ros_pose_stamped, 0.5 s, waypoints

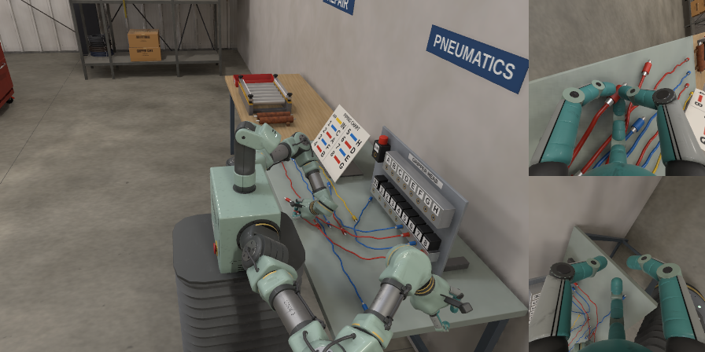R 450 -431 328, 61 0 -79, -79 0 -61, 32, tips 0 -24 146, 21 12 147, -20 12 147. L 340 418 26, -26 73 -63, -21 60 77, 10, tips 0 11 142, 12 -3 144, -14 -4 144. Base. Camera -142 -981 1112, 19 83 -52, 98 -20 4
right_pose: {position: {x: 0.4505, y: -0.4312, z: 0.3280}, orientation: {x: -0.669, y: 0.669, z: -0.228, w: 0.230}}
right_gripper: {position: 0.0318}
right_thumb: {thumb_x: 0.0000, thumb_y: -0.0239, thumb_z: 0.1464}
right_index: {index_x: 0.0208, index_y: 0.0122, index_z: 0.1468}
right_middle: {middle_x: -0.0205, middle_y: 0.0117, middle_z: 0.1466}
left_pose: {position: {x: 0.3400, y: 0.4177, z: 0.0263}, orientation: {x: 0.153, y: -0.891, z: -0.421, w: 0.073}}
left_gripper: {position: 0.0096}
left_thumb: {thumb_x: 0.0000, thumb_y: 0.0110, thumb_z: 0.1421}
left_index: {index_x: 0.0124, index_y: -0.0032, index_z: 0.1437}
left_middle: {middle_x: -0.0139, middle_y: -0.0039, middle_z: 0.1439}
base: {forward: 0.0000, left: 0.0000, turn_left: 0.000}

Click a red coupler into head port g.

right_pose: {position: {x: 0.4504, y: -0.4315, z: 0.3279}, orientation: {x: -0.669, y: 0.669, z: -0.228, w: 0.230}}
right_gripper: {position: 0.0313}
right_thumb: {thumb_x: 0.0000, thumb_y: -0.0243, thumb_z: 0.1471}
right_index: {index_x: 0.0206, index_y: 0.0120, index_z: 0.1467}
right_middle: {middle_x: -0.0203, middle_y: 0.0116, middle_z: 0.1466}
left_pose: {position: {x: 0.3712, y: 0.3801, z: 0.1626}, orientation: {x: -0.013, y: -0.931, z: -0.364, w: -0.007}}
left_gripper: {position: 0.0000}
left_thumb: {thumb_x: 0.0000, thumb_y: 0.0083, thumb_z: 0.1407}
left_index: {index_x: -0.0026, index_y: -0.0008, index_z: 0.1358}
left_middle: {middle_x: 0.0021, middle_y: -0.0009, middle_z: 0.1359}
base: {forward: -0.0001, left: 0.0000, turn_left: 0.000}
